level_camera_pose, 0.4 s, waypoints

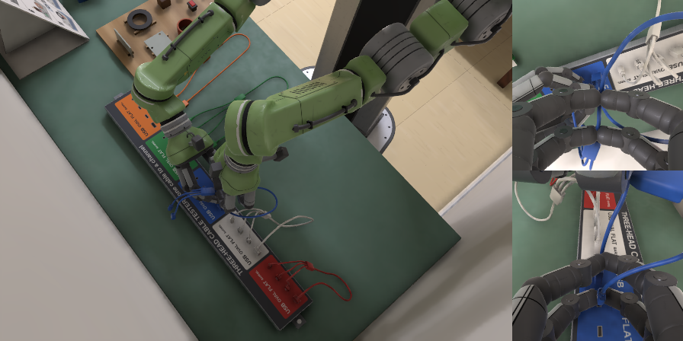R -28 919 299, 49 51 -71, -78 -10 -61, 0, tips 19 1 144, 18 8 148, -18 10 145, -18 -6 143. L -2 842 283, -14 99 -4, 31 0 -95, 0, tips 18 8 131, 18 -5 132, -18 -7 132, -18 7 132. Base. Camera 980, 6 93 36, 100 -6 0
R493730325549551429422490439000t500500500i500500500m500500500r500500500 L499710321486599496531500405000t500500500i500500500m500500500r500500500 B500500500

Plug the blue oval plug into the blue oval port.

R484726327530546417412480457000t500537467i500443436m500447448r500549451 L499711321t500493495i500511493m500511493r500489493
